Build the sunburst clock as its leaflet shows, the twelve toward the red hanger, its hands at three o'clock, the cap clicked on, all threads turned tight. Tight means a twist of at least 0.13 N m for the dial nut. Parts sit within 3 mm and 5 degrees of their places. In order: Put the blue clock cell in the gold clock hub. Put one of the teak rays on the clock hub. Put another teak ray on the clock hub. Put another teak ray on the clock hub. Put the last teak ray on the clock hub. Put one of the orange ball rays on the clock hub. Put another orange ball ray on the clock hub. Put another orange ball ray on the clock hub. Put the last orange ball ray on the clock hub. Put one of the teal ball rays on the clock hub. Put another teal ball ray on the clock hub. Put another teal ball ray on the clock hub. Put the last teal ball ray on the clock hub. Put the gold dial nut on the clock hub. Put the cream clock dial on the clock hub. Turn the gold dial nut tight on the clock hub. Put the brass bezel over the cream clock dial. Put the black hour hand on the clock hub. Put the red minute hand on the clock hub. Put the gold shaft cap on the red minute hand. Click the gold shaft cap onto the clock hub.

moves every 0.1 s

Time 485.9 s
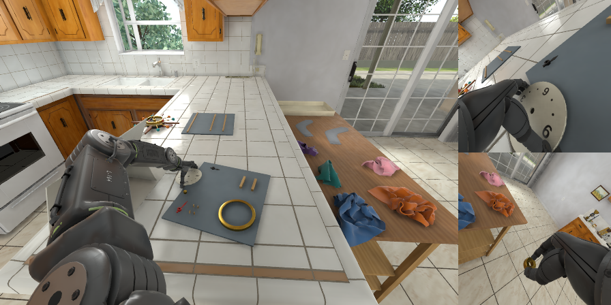C533 R658616310500600500591500542008t513526604i513556606m505538553r491536547l482535542e604569231 L450643419510599499470502405081t513529591i518395594m503393594r490395593l476402578e426558337 E548533

Li500501500m500506504r500505504l500502502
Li500501501m500506503r500504502l500501501
L500500497t500496502i500503501m500504500r500504503
Lt500494503i500504502m500505501r500502501
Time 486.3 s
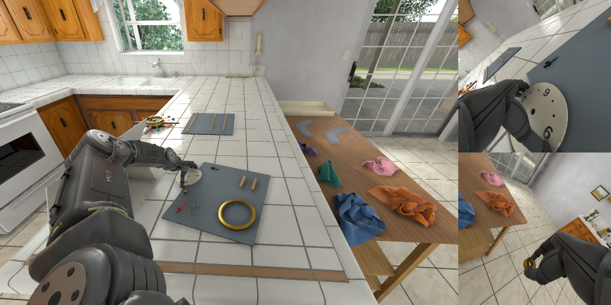C533 R658616310500600500591500542008t513526604i513556606m505538553r491536547l482535542e603569231 L450642419510599500470503405081t513529591i517397595m503395596r490399596l476405580e426558337 E548533

Lt500494504i500504502r500502501
Lr500503501
Lt500496503m500502501
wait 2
L499498497
L499496496
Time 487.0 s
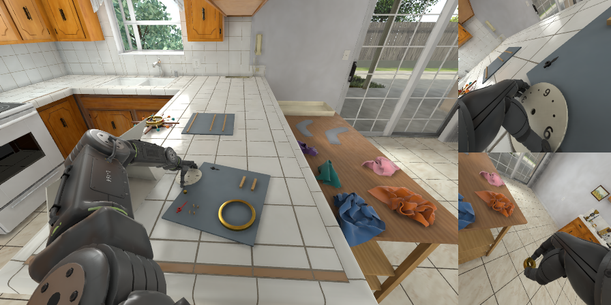C533 R658616310500600500591500542008t513526604i513556606m505538553r491536547l482535542e604569231 L450642419510599499470503405081t513527593i518397596m503397596r489399596l476405580e426558336 E548533

L500494497
L500492497500500501500
L501490497501500504500t499498501i500503502m500502501l500501501
L501489497502500506500
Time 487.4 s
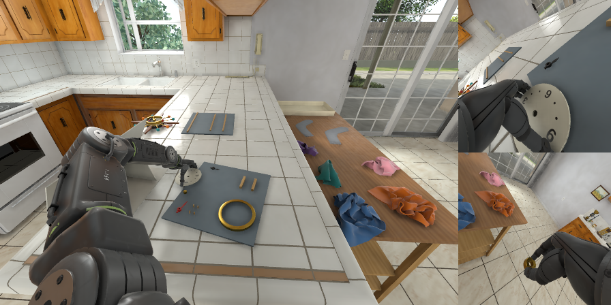C533 R659616309500600500591500542008t513526604i513556606m505538553r491536547l482535542e604569231 L451640418508600499469502405081t513525594i518400597m503399597r489401597l476405581e425557336 E548533

L501488497503500507500i500502501
L500488497503500507500t500496503i500502501m500501501l500499499
Lm500501501
L499494498t500499501i500501501m500502502
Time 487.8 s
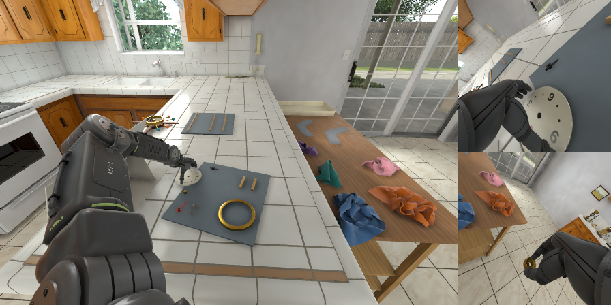C533 R658616310500600500591500542008t513526604i513556606m505538553r491536547l482535542e604569231 L450638418501600502469502405081t512521597i517402598m503400599r490402597l477406581e427550337 E548533

Lt500497502m500502502
Lm500501500
Rt502514495i502483494 Lt501500500i500499499m500500501
L500496497t500499501i500499500
L499488496t500497502i500501501m500501501
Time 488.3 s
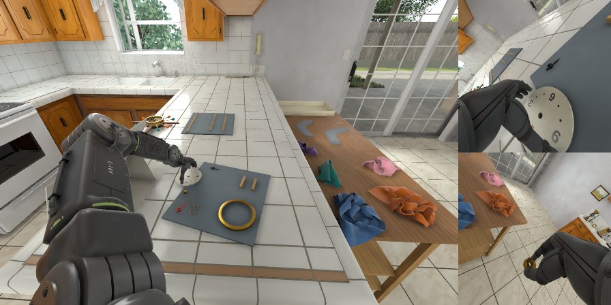C533 R658616309500600500591500542008t514526604i512555606m505538553r491536547l482535542e604569231 L450637418501600502469502405081t513521598i517401598m503401600r490402597l477406581e428550337 E548533

L497481495500502500500t500499501i500501501m500501500
L493480491500506500500r500499500l500498498
L489484488499511501500
L487488484499515501500
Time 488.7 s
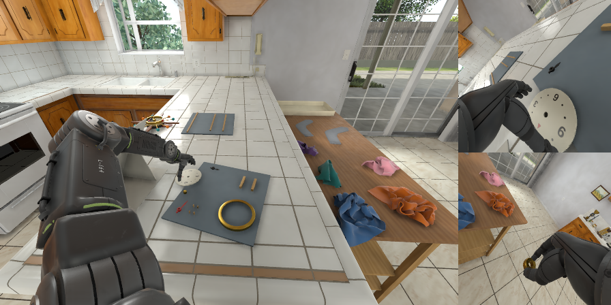C533 R658616309500600500591500542008t514525604i512555606m505538553r491536547l482535542e603569231 L448632417501600502464502407081t513519599i517402599m503402600r489401597l477406581e423548334 E548533

L487491483498517501500l499498498
L489493484499515500500r500501500
L492494487499512500500
L495496491
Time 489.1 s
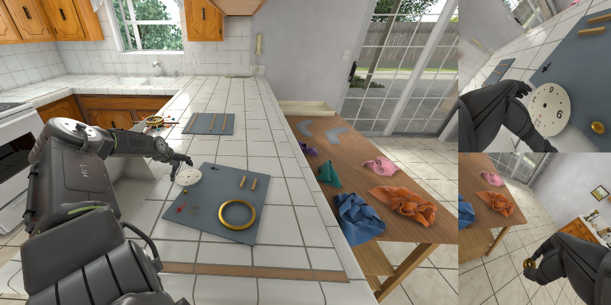C533 R659616310500600500591500542008t514525604i512555606m505538553r491536547l482535542e604569231 L445630412500600501449501414081t513519599i517402599m503402600r489402597l477406581e418549330 E548533

hold
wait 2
L499498498
hold
Rt500515495 Lt500499500m500502501
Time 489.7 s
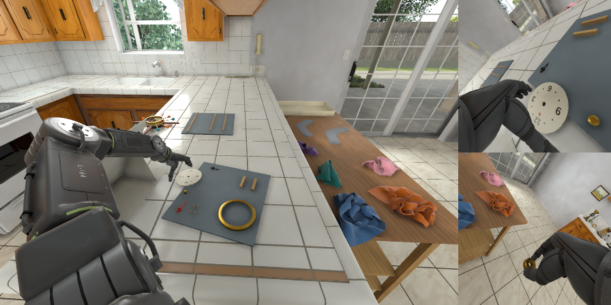C533 R659616310500600500591500542008t514525604i512555606m505538553r491536547l482535542e604569231 L444629411500600500447500415081t513519599i517402599m503402600r489402597l477406581e417548329 E548533

Lt500497502i498503502m500517501r500511503l499500500
Lt500494503i497505503m501549489r500538500l501522509
Lt500492504i496504502m501555471r501559478l504551500
Li497506503m502543465r502552458l506559476
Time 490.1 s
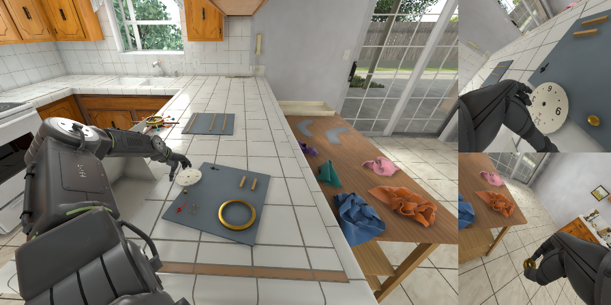C533 R659616310500600500591500542008t513525604i512555606m505538553r491536547l482535542e604569231 L444629411500600500447500415076t513515601i515406602m504446592r490438597l477428590e417548329 E548533

Li498502501m501517474r502528463l505539463
Li499504502l502514468
Lm500502494r501501492l500501485
Lt500496501i500502501m500501496r500500495l500500494
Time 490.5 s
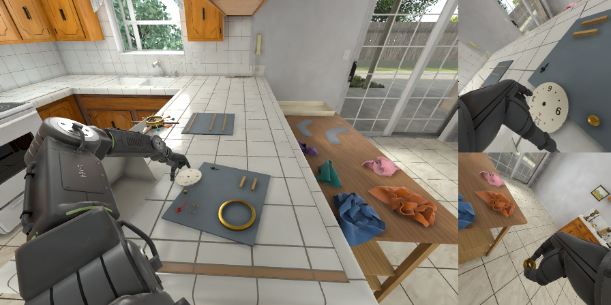C533 R659616310500600500591500542008t513525604i512555606m505538553r491536547l482535542e604569231 L444629411500600500447500415061t513510603i513411604m505463565r492466559l482468552e417548329 E548533

Lt500490502i500506502
Lt500491501i500512501
Lt500493500i500512501
Lt500496500i500504500
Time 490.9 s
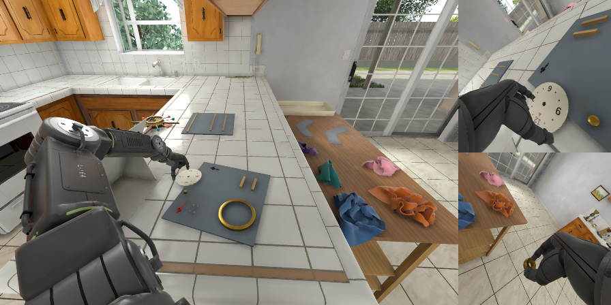C533 R659616310500600500591500542008t513525604i512555606m505538553r491536547l482535542e604569231 L444629411500600500447500415046t513501604i513422606m505464563r492466556l482468550e417548329 E548533

Li499500500
Lt500493501i500505501m500500499r500500499
Lt500497500i500503500m500499500
Lt500496500i501503500m500500499
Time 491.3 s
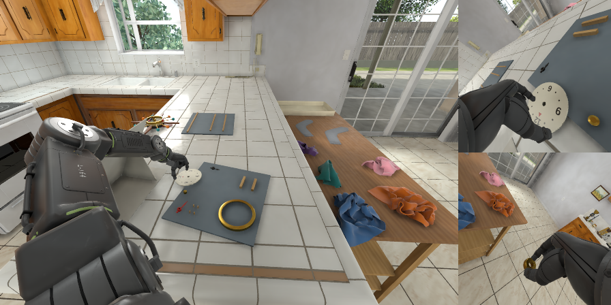C533 R659616310500600500591500542008t513525604i512555606m505538553r491536547l482535542e604569231 L444629411500600500447500415039t513496605i513426606m505463562r492466555l482468550e417548329 E548533

L499501498t500493500i500506500m500500498r500500498l501499498
L499503498t500502500i500499500m500500501r500500501l501500500
L499506498t500503500m500500501r500500501
L500507498l500500501
